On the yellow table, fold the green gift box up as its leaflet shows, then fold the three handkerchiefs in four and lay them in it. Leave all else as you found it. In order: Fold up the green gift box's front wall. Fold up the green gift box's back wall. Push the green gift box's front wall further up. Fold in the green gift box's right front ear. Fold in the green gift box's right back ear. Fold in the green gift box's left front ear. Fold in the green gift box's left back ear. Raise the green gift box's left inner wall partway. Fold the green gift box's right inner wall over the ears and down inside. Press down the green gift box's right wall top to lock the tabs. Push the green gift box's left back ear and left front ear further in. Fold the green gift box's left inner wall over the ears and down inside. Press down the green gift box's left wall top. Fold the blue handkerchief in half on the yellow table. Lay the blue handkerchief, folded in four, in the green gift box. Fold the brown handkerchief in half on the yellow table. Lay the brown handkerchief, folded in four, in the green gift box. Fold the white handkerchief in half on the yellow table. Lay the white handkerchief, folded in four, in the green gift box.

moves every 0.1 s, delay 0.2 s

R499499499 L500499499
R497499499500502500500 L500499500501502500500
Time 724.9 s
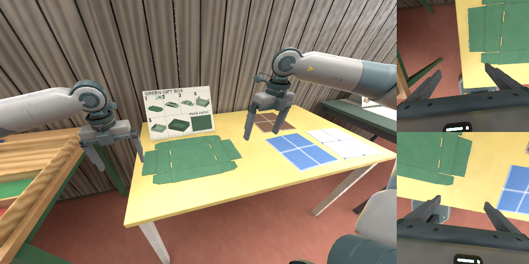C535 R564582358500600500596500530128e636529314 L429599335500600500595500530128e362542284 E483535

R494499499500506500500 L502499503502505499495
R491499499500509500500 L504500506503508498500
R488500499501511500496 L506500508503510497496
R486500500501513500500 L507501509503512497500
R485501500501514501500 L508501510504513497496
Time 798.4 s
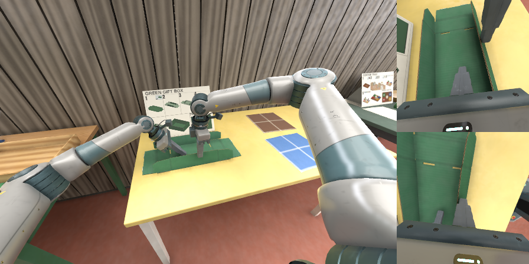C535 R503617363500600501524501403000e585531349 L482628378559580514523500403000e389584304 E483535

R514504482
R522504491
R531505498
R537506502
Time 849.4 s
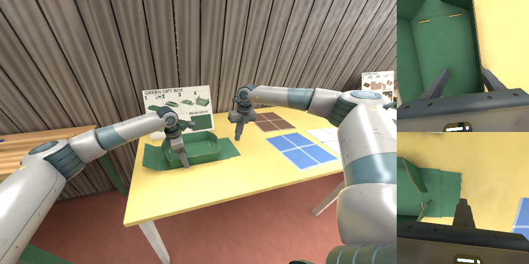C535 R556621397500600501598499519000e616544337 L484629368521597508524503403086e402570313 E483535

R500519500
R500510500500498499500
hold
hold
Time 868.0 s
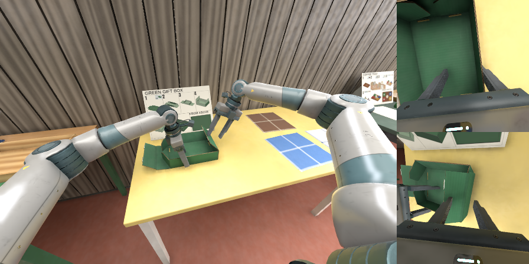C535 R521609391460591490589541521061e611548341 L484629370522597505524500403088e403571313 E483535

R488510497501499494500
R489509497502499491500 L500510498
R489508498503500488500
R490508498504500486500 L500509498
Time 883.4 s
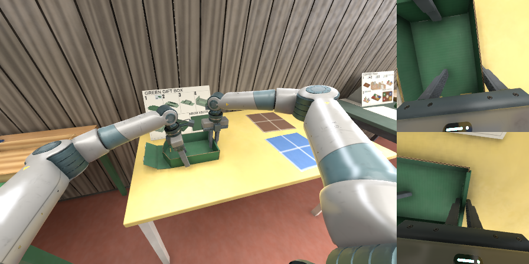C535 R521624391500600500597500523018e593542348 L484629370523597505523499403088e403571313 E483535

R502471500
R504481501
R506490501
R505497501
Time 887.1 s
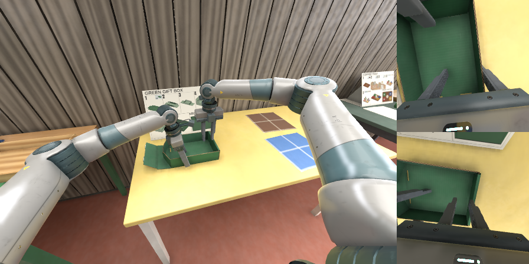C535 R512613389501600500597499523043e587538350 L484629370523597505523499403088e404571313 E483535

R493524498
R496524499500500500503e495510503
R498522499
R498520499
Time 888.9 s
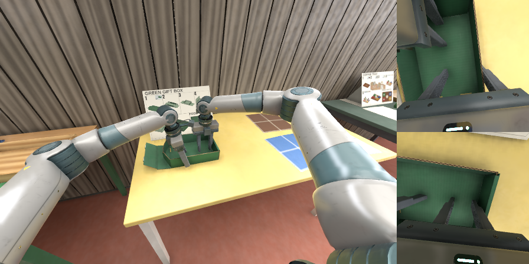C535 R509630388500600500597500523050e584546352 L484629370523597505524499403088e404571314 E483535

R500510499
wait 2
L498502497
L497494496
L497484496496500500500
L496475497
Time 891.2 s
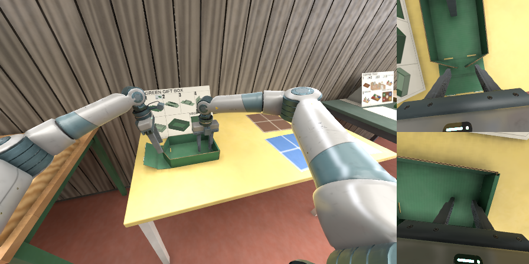C535 R509629388500600500597500523050e584546352 L452613374522597501523496403070e387562306 E483535

L498519500
hold
hold
hold
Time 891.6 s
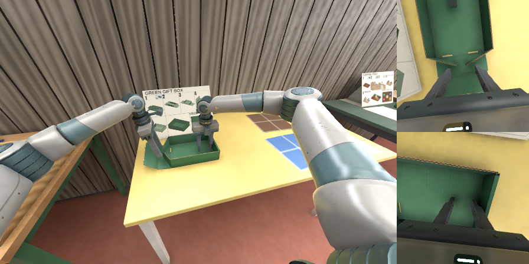C535 R509629388500600500597500523050e584546352 L451619374522597501524496403070e386566305 E483535

hold
L503502502502500500500
L507503503504500500497
L510504504504501500500
L512504503
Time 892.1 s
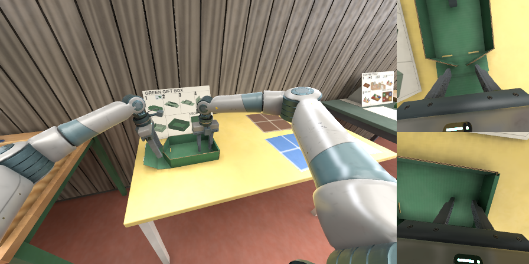C535 R509629388500600500597500523050e584546352 L452620374522597503524498403068e386567305 E483535

L513503503
L513503504
L514502504e512499507
L515501504e512497507
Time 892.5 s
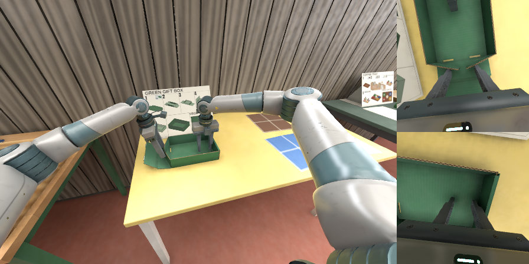C535 R509629388500600500597500523050e584546352 L456621375522597505523500403067e389567306 E483535

L517500503
L517499504500499500506
L517499504
L517499504500500500507
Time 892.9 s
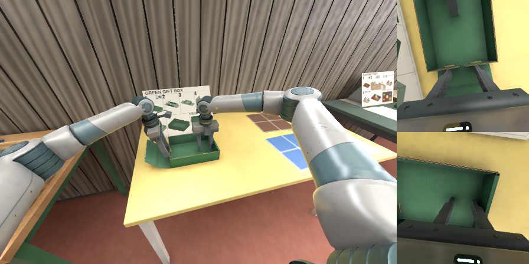C535 R509629388500600500597500523050e584546352 L461621377522597505523500403074e392566309 E483535

L516500504
L516500504501500500511
L516500504
L516500503500500500510
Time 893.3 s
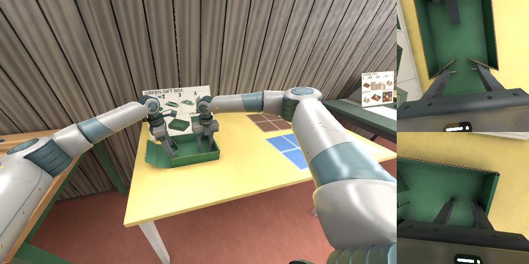C535 R509629388500600500597500523050e584546352 L466621378522598505523500403092e397566311 E483535

L515500503
L513500502500500500510
L511500502
L509500502
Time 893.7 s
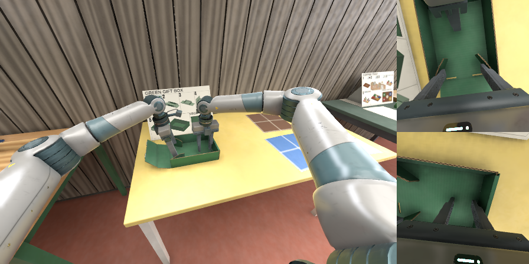C535 R509629388500600500597500523050e584546352 L471621379521598505523500403112e401566313 E483535

hold
hold
hold
hold
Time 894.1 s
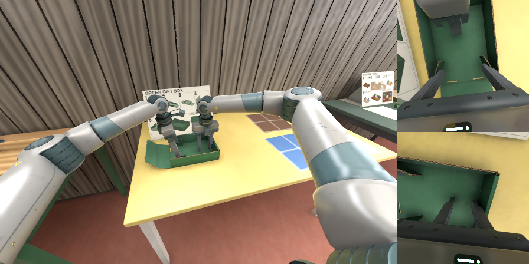C535 R509629388500600500597500523050e584546352 L473621380521598505523500403112e403566313 E483535

hold
L501499500500500499505
L501499500500500499510
L501499500
hold
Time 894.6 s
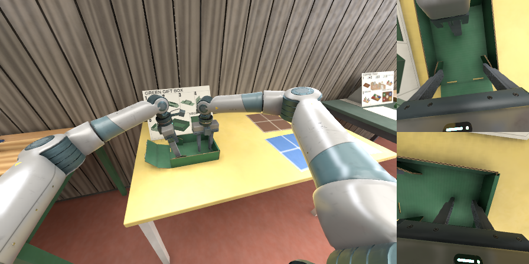C535 R509629388500600500597500523050e584546352 L474621380522597505523500403122e403566313 E483535

hold
hold
hold
L493495499500500499490
L486491497500500499490
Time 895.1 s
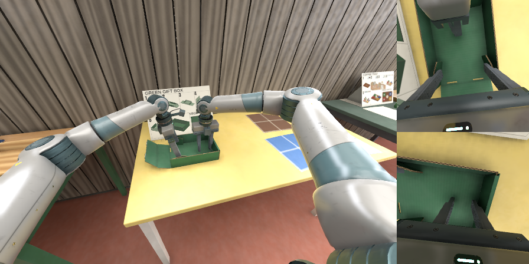C535 R509629388500600500597500523050e584546352 L474621380522597505523500403122e403566313 E483535

L479486495500499499471
L476484494500498500490
L474480494499495499471
L473478493498492499460
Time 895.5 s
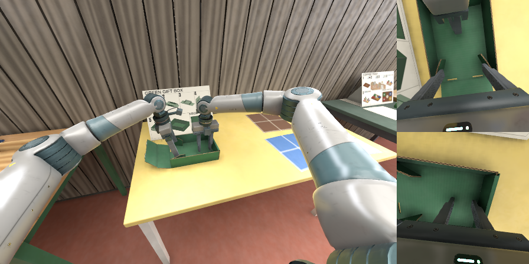C535 R509629388500600500597500523050e584546352 L470618379523597505524500403095e398565312 E483535

L472478493497488498500e479490490
L474480493497486497496e477490488
L476484494496483496500
L478487495495482496500
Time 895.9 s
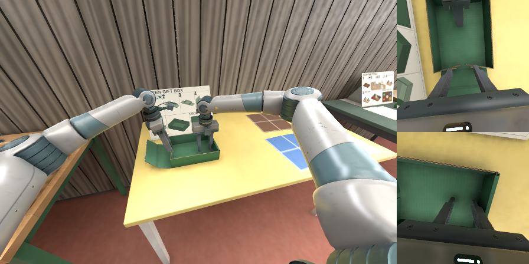C535 R509630388500600500597500523050e584546352 L461612377523597506533498406059e391562308 E483535

L480489495494480495500
L482490495494479495495
L482491495495478495500
L483492496494478494497
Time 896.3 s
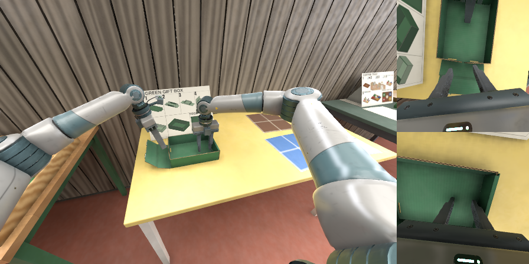C535 R509629388500600500597500523050e584546352 L454607375527596506551491415053e385561305 E483535

L483494496494478494500
L483495496494478494500
L482497495494478494500
L482498495493478494500
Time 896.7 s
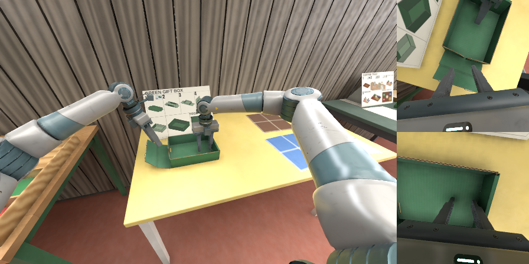C535 R509629388500600500597500523050e584546352 L449605374531595507570482431051e379562301 E483535

L481499495492478494500e484503487
L482500496492478494496e486502489
L481500496492478494500e485504487
L482501495492478493500e485505487
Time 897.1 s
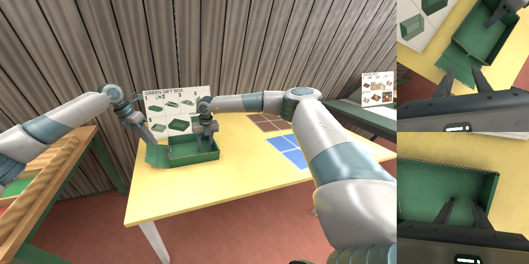C535 R509629388500600500597500523050e584546352 L443604372536593508583473452050e374562297 E483535

L481501495492479493500
L482502495492479493500
L482503496492480494500
L482503496492480494500
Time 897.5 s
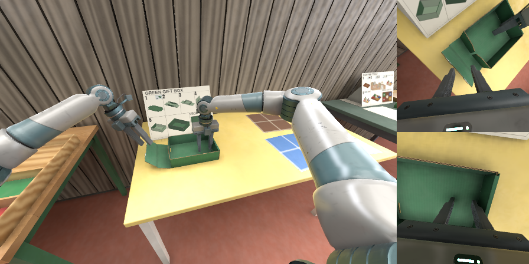C535 R509629388500600500597500523050e584546352 L437604371540591510590463476047e369564292 E483535

L480506496492481494500
L478509495492482494500
L478516495493483494500
L481520495493485494500
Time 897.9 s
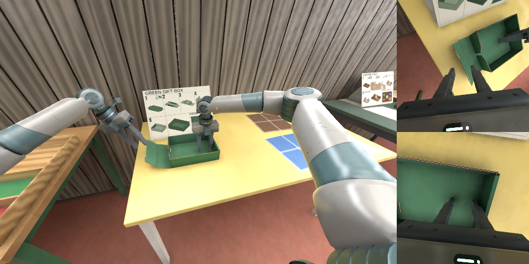C535 R509629388500600500597500523050e584546352 L431606370544589511590456500047e364566288 E483535

L488523497495488495500
L497524499496492497500
L505524501
L511522502499498499500
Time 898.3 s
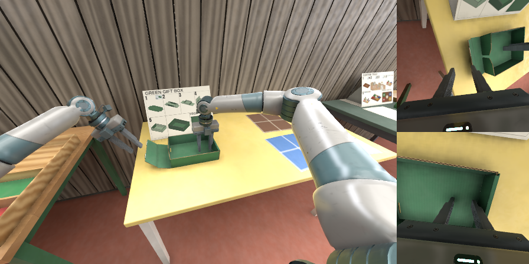C535 R509629388500600500597500523050e585546352 L425612368548587512585451517047e361571283 E483535

L511516502
hold
hold
hold
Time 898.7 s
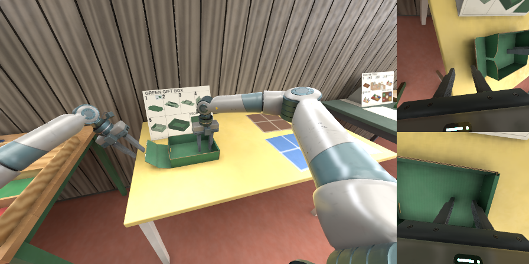C535 R509629388500600500597500523050e585546352 L428619369549587512584450520047e362575284 E483535

hold
L500500500
hold
L501500500
L503499500
L506497501
L508495502499501501500e505492507
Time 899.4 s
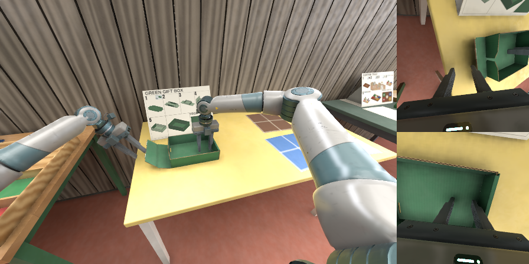C535 R509629388500600500597500523050e585546352 L429619369549587512584450520047e362575284 E483535

L509492502499501502500e506491508
L510490502
L510487502499500502503
L511486502499500503500
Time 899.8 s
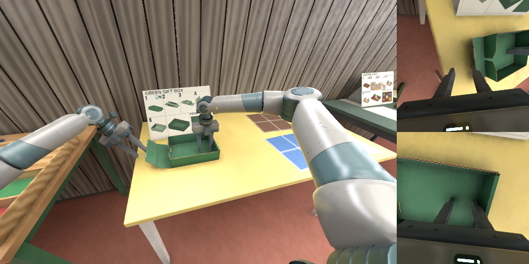C535 R509629388500600500597500523050e585546352 L431618370548587511585451520047e364572286 E483535

L512486503499500503504
L514486504500500503500
L515487504500500503500
L515488504500500503500
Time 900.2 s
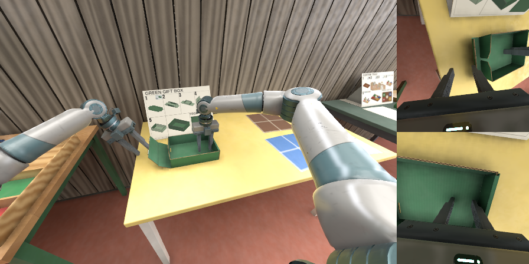C535 R509629388500600500597500523050e585546352 L435613370545589511586454520052e367569290 E483535

L517489504499500503504
L518490504
L518491504499500502503
L519492504499500502500
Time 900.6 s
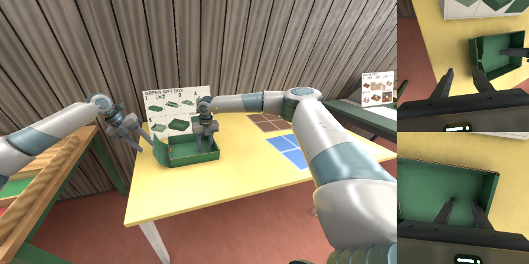C535 R509629388500600500597500523050e585546352 L439609372542590510588457521056e370566293 E483535

L519493504
L520494504500500502500
L519496504500500502503
L519497504500500501500
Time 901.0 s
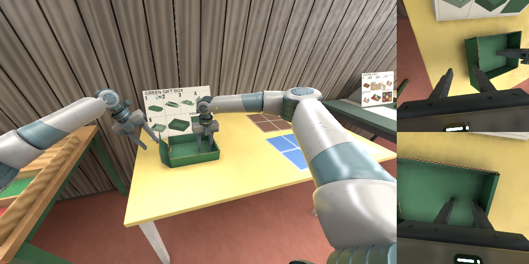C535 R509629388500600500597500523050e584546352 L445607373540591509589459521059e374564297 E483535

L519499504
L518499504e511497508
L517500504
L516501504
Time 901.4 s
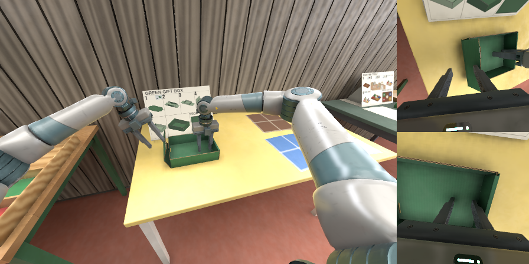C535 R509629388500600500597500523050e584546352 L451606374539592509589460521062e378563300 E483535

L514501503
L513502503
L510502502
hold
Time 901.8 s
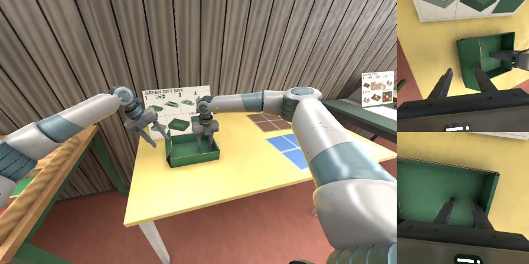C535 R509629388500600500597500523050e584546352 L456606376539592509589460521061e381562302 E483535

R500510499
L501500500
hold
hold
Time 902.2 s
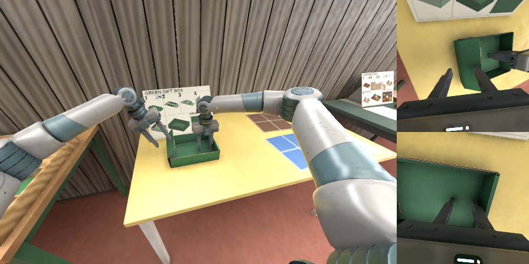C535 R509629388500600500597500523050e584546352 L458606376539592509589460521061e382562303 E483535

hold
hold
L501499500
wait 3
L503501501
L505503501
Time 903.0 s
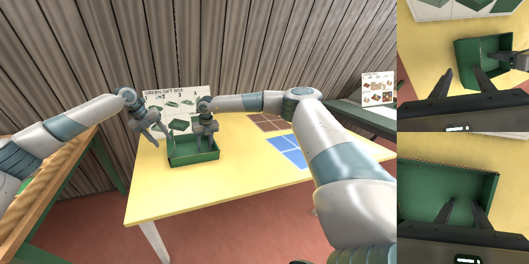C535 R509629388500600500597500523050e584546352 L459606376539592509589460521061e383562303 E483535

L507505502500500499500
L508507502
L508508502
L508509502500500500496
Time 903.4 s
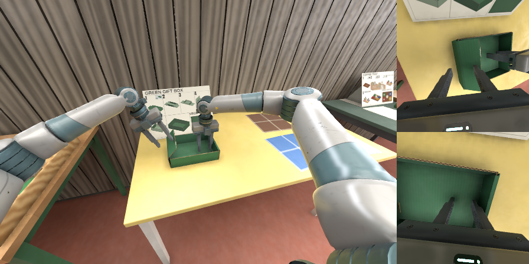C535 R509629388500600500597500523050e584546352 L461607377540591509589459521062e384563304 E483535

L509510502500500501500
L509511502499500503497
L510510502498500506500
L509509502498500509500
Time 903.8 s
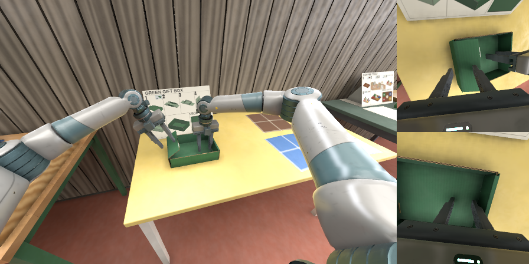C535 R509629388500600500597500523050e584546352 L464610377539591509589459521055e386565305 E483535

L508508502497500512500
L507509501497500514500
L505509501496500515500
L504510501496500515500
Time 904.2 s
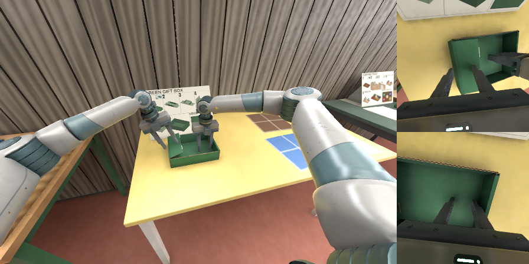C535 R509629388500600500597500523050e584546352 L466613378529596507593470522055e393562309 E483535

L503510501497500515500
L502509500497500513500
L501507500498500509500
hold
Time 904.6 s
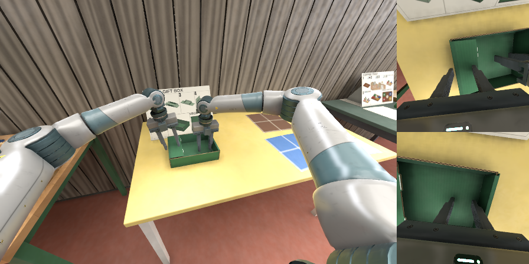C535 R509629388500600500597500523050e584546352 L467616378513599503596486523055e402558313 E483535

hold
L499500500500500501500
hold
hold
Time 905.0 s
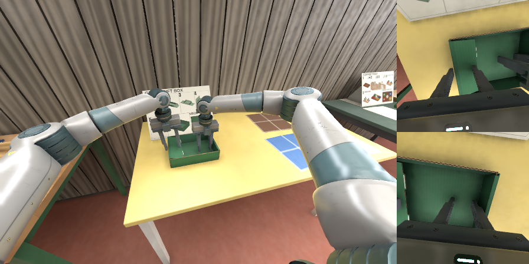C535 R509629388500600500597500523050e584546352 L467617378509600502597491523055e404557314 E483535

L499504500500500502497
L499508499500500503500
L498512499499500504500e506501502
L498513499499500503494
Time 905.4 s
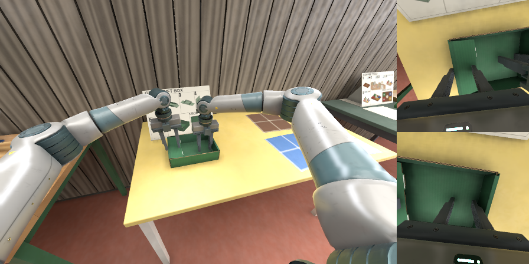C535 R509629388500600500597500523050e584546352 L467617378508600502597492523052e405557315 E483535

L498512499499500503500
L497513499499500503495
L497513499499500504500
L497513499499500504496
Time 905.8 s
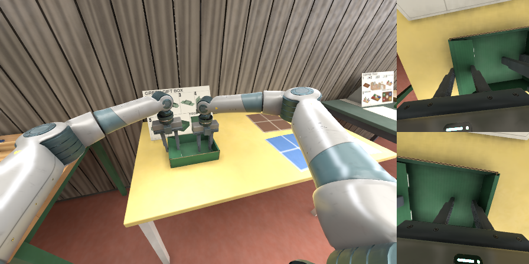C535 R509629388500600500597500523050e584546352 L467621378504600501597496523042e406558315 E483535

L496512499499500504500
L496511499499500504496
L495509499499500504500
L496508499
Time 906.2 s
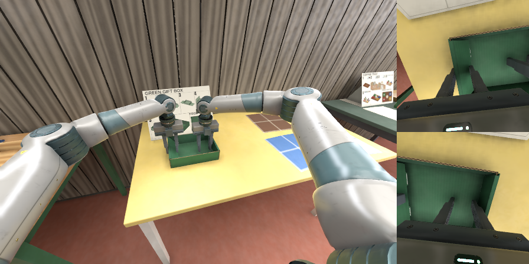C535 R509629388500600500597500523050e584546352 L466624378499600500597501523035e408558316 E483535

L496506499499500502500
hold
hold
hold
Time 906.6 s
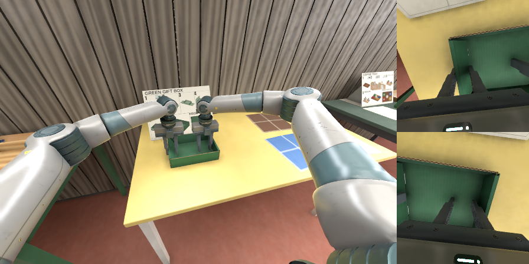C535 R509629388500600500597500523050e584546352 L465626378497600499597504523035e409559316 E483535

hold
L497503499500500501497
L495504499500500501493
L495505499
L495504499500500501490
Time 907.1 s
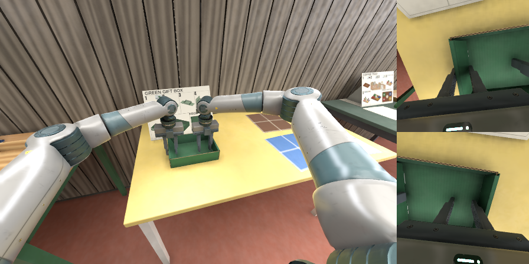C535 R509629388500600500597500523050e584546352 L465626378496600499597504523035e409559316 E483535

L495504499
L494504498500500501492
L493504498
L493505498500500502490
